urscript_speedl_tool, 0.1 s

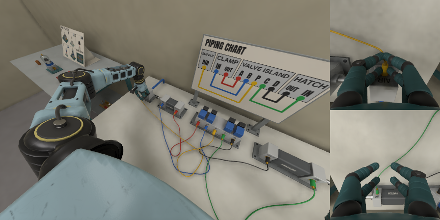R 502 461 -81, 0 100 0, -83 0 56, 23, tips 19 -20 131, 19 20 131, -19 20 131, -19 -20 131. L -160 564 564, 0 100 0, -87 0 49, 0, tips 19 2 131, 19 -8 131, -19 -12 130, -19 11 130. Base. Head 34 52. Camera 618, 0 78 62, 100 0 0

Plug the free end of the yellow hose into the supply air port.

speedl(in_tool([0.003, 0.000, -0.001, 0.00, 0.00, 0.00]), a=5) # right
rq_move(202) # right
set_thumb([0.000, 0.000, 0.000]) # right
set_index([0.000, 0.000, 0.000]) # right
set_middle([0.000, 0.000, 0.000]) # right
set_ring([0.000, 0.000, 0.000]) # right
speedl(in_tool([0.000, -0.004, -0.001, 0.00, 0.00, 0.00]), a=5) # left
rq_move(255) # left
set_thumb([0.002, 0.095, 0.060]) # left
set_index([0.000, -0.100, 0.090]) # left
set_middle([0.000, -0.088, 0.078]) # left
set_ring([0.000, 0.087, 0.079]) # left
set_base([0.000, 0.000, 0.00])
set_head([0.00, 0.00])
